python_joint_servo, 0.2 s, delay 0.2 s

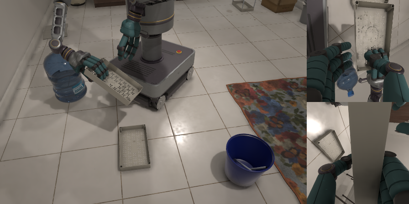R joints 50 110 51 62 -40 59 -122, 585 36 442, -21 86 -47, -23 42 88, 0, tips 0 -19 232, 37 5 229, 0 6 229, -37 7 229. L joints 48 84 26 140 16 -68 131, 420 85 534, 39 -15 -91, 90 27 34, 42, tips 0 36 232, 37 -34 235, 0 -34 235, -37 -34 235. Torso joints 11. Camera 1332 999 1291, -59 -44 -68, -58 81 -2
right.servo_j([0.878, 1.918, 0.893, 1.088, -0.692, 1.026, -2.121])
right.gripper.move(0.000)
right.move_thumb(0.000, -0.019, 0.232)
right.move_index(0.037, 0.005, 0.229)
right.move_middle(0.000, 0.006, 0.229)
right.move_ring(-0.037, 0.007, 0.229)
left.servo_j([0.837, 1.460, 0.450, 2.442, 0.277, -1.189, 2.278])
left.gripper.move(0.042)
left.move_thumb(0.000, 0.036, 0.232)
left.move_index(0.037, -0.034, 0.235)
left.move_middle(0.000, -0.034, 0.235)
left.move_ring(-0.037, -0.034, 0.235)
torso.move(0.011)

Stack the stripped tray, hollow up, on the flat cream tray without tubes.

right.servo_j([0.879, 1.920, 0.894, 1.084, -0.690, 1.030, -2.123])
right.move_thumb(0.000, 0.005, 0.221)
right.move_index(0.037, -0.007, 0.224)
right.move_middle(0.000, -0.005, 0.225)
right.move_ring(-0.037, -0.004, 0.224)
left.servo_j([0.869, 1.511, 0.418, 2.387, 0.191, -1.164, 2.285])
left.gripper.move(0.033)
left.move_thumb(0.000, 0.030, 0.230)
left.move_index(0.037, -0.031, 0.234)
left.move_middle(0.000, -0.031, 0.234)
left.move_ring(-0.037, -0.031, 0.234)
